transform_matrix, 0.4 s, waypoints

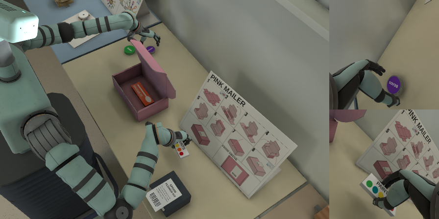R 470 -341 72, 3 -1 -100, 99 -16 3, 32, tips 13 16 105, 18 60 105, 4 61 105. L 672 223 43, 3 -1 -100, -94 35 -4, 69, tips 13 1 104, 18 -80 106, 3 -80 105. Base. Camera 98 -805 1207, 30 47 -83, 84 -54 0
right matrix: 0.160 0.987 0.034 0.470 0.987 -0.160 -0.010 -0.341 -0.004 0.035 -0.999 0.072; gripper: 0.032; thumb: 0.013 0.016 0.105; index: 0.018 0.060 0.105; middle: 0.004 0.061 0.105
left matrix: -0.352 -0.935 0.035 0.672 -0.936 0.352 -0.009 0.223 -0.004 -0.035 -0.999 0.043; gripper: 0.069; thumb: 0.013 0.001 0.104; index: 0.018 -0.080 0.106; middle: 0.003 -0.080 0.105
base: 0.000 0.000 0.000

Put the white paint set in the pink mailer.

right matrix: 0.144 0.989 0.033 0.455 0.990 -0.144 -0.010 -0.186 -0.005 0.034 -0.999 0.107; gripper: 0.018; thumb: 0.016 0.048 0.093; index: 0.017 0.040 0.098; middle: 0.004 0.048 0.101
left matrix: -0.352 -0.935 0.034 0.673 -0.936 0.352 -0.011 0.224 -0.002 -0.036 -0.999 0.042; gripper: 0.068; index: 0.017 -0.079 0.105; middle: 0.003 -0.079 0.105
